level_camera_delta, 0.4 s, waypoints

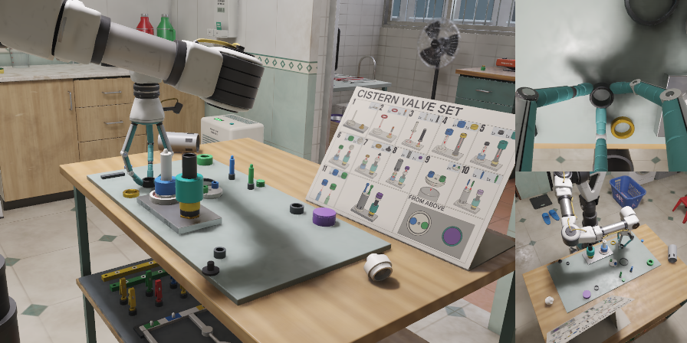R -251 409 1168, 0 100 0, 11 0 -99, 27, tips 0 -18 199, 17 10 199, -19 11 199. Base. Camera 1240, 1 31 95, 100 -3 0

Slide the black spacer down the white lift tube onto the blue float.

R509428484501500499485t500511496i485490494m516491494 B500500500
